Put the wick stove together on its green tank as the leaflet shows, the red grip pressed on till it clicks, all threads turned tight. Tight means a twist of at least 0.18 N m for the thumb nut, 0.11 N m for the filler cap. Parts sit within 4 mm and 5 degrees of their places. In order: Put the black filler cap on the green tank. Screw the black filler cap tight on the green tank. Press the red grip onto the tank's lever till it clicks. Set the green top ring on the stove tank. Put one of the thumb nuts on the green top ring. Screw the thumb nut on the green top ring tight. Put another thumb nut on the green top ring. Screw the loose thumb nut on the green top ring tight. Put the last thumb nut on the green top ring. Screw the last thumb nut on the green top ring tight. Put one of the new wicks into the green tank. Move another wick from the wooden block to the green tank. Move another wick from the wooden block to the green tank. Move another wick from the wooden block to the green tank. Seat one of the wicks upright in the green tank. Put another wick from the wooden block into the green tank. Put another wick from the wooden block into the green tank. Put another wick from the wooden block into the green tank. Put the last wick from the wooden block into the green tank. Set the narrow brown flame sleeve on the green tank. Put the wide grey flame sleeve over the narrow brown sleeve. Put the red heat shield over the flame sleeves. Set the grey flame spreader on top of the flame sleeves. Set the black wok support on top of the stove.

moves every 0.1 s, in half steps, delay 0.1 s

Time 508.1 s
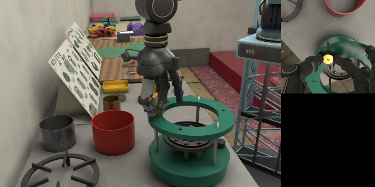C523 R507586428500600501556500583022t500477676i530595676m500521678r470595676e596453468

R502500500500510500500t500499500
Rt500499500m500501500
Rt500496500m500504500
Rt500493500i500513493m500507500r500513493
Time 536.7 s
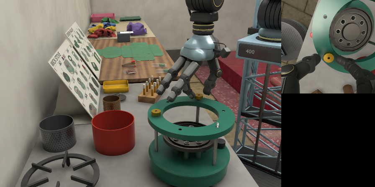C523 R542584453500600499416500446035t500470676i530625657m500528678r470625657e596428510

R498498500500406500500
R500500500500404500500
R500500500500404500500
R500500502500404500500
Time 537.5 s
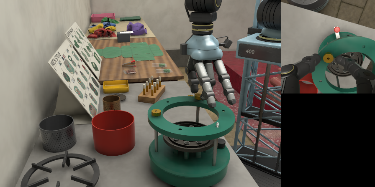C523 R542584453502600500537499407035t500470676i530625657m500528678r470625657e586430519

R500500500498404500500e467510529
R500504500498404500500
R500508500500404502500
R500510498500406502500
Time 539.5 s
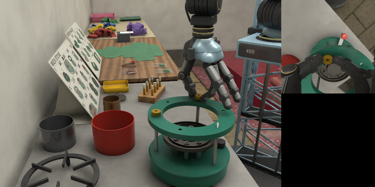C523 R542586452501600500573500431020t500476675i530610668m500519677r470610668e581432522

R500498500500598500500i500492505r500492505
R500498500500598500500
R500498500498598500500
R502498500498600500500e523494483
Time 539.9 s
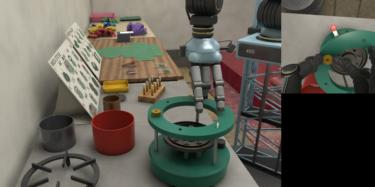C523 R542586452501600500501500400020t500476676i530600674m500520677r470600674e587430516

R502498500500600500500
R502498500500598500500
R502498500500598500500
R502498500498598500500
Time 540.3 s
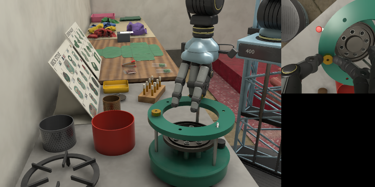C523 R542586452500600499435499424020t500477676i530600675m500520678r470600675e592429511

R502498500500598500500
R502498500500600500500
R502500500500600500500
R504498501498598500500
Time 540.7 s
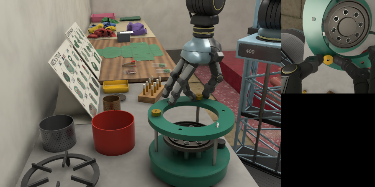C523 R542586452499600499401499485020t500477676i530600675m500520678r470600675e598429506

R504498501498598500500
R504500501500598498500
R502500500500598498500
R502500500500598500500
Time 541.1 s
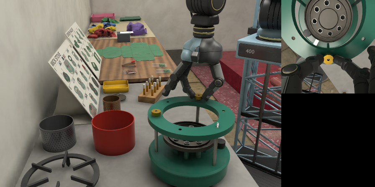C523 R542586452499600499415500553020t500478675i530600675m500521678r470600675e603429501

R504500501500600500500
R504500501500600500500
R504500501500598498500
R504500501500598498500
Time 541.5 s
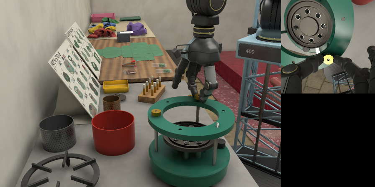C523 R542586452499600500471500596020t500478676i530600675m500521678r470600675e608430495

R502500498500600500500
R504500499500596500500t500506498m500488496
R504500499500586500500t500501499m500497499
R502500498500570498500t500499500m500501500
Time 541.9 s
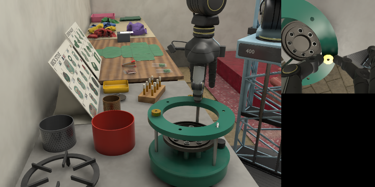C523 R542586452499600500532500595020t500477676i530599675m500521678r470600675e613432489

R502500498500540500500e507504491
Rt500499500m500501500
hold
Rt500496500m500503500
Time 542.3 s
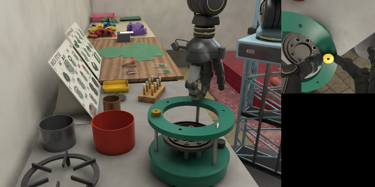C523 R542586452499600501561500579024t500476676i530599675m500523678r470600675e616433486

Rt500493500i500510494m500505500r500510494
Rt500495500i500517489m500505500r500515491
Ri500518487m500503500r500519487
R500498500500494500500i500513490m500501500r500515489
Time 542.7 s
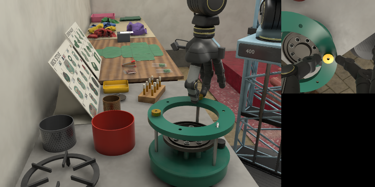C523 R542586452499600501561500580035t500470676i530611668m500528678r470611668e615433486

R500496502500478500500i500510492r500509492
R500492502500458498500r500505496
R502490502500432500500i500504497r500504496
R500492502500412500500
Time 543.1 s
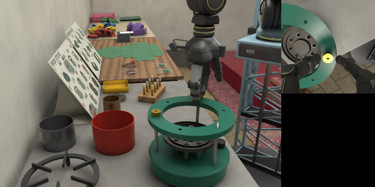C523 R542585452500600501543499590035t500470676i530623658m500528678r470622659e614432488

R500496502500404500500i500501499
R500498502500404500500
R500498500500404500500
R502498502500404500500i500502498
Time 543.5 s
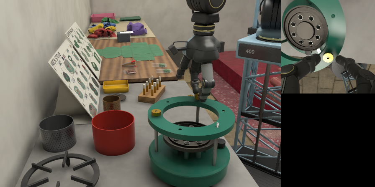C523 R542584453499600500476499597035t500470676i530623659m500528678r470624657e610430494

R500500502500404500500
R500500502500406500500
R500500500500406502500
R500500500500404502500
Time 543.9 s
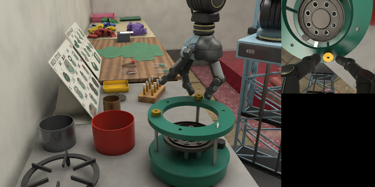C523 R542584453499600500420499560035t500470676i530623659m500528678r470624657e605429500

R500500500500404500500
R500498502500404500500
R500500500500406500500
R500500500500406500500
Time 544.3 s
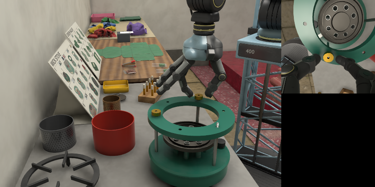C523 R542584453499600499400499494035t500470676i530623659m500528678r470624657e601428505

R500500500500404500500
R498500502500404500500
R500498502500404500500
R500500500500404500500e471504530
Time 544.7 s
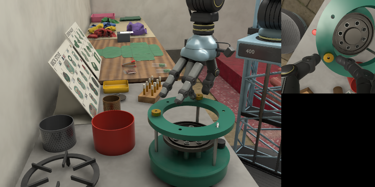C523 R542584453500600499427499432036t500470676i530623659m500528678r470624657e596428510

R500500500500406500500
R498500502500406500500
R498498500500404500500
R500500498500404500500
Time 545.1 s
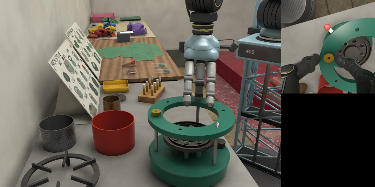C523 R542584453501600499487499401036t500470676i530623659m500528678r470624657e591429515

R500500500500404500500
R500502500500406500500
R500500500500406500500
R498502500500404500500
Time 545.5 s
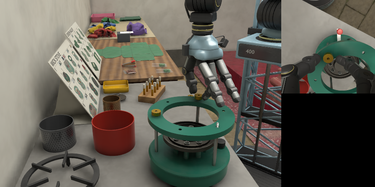C523 R542584453502600499553499415036t500470676i530623659m500528678r470624657e586430520

R498504500500404500500
R500508500500404500500
R500510500498404500500
R500508500498412500500t500503500i500502498m500497500e461516528
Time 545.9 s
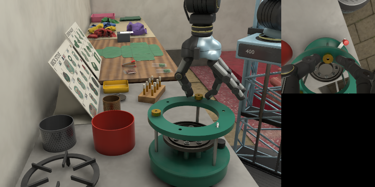C523 R542585453502600500595498469036t500470676i530623659m500528678r470624657e579433525

R500504500500428500500t500505500m500494500e468514523
R500500500500448502500
R502500500500474502500t500505500m500494500
Rt500505500m500495500
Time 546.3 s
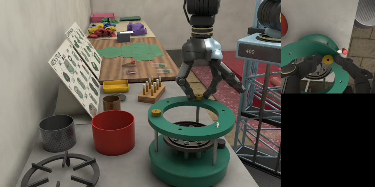C523 R542586453502600500599498513027t500474676i530622660m500524678r470624657e573435529

Rt500501499m500498499
Rt500504498i500501499m500493497r500497502
R500500500500512498500t500508497i500497502m500486495r500494505
R500500498500538498500t500511496i500494505m500483493r500492506
R500500498500568500500i500493506m500484494r500492506
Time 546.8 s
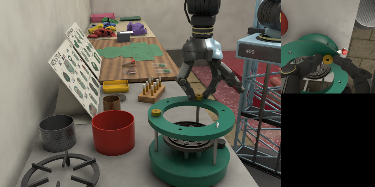C523 R542586453501600500599499514022t500475675i530620662m500520678r470622659e573435529

R500498498500586502500t500511497i500494504m500484494r500492506
R500498498500596500500i500495503r500492505
R500498498500598500500i500495503r500492505
R500498498500600500500i500493504r500492505
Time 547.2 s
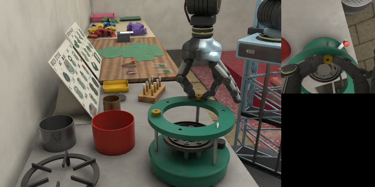C523 R542586452501600500591499459021t500476675i530610669m500520677r470612666e579433524

R500498500500600500500i500492504r500493504
R500498500500598500500t500511496i500493504r500494504
R500498500500598500500i500494503r500494504
R500498500498598500500i500494503r500494503
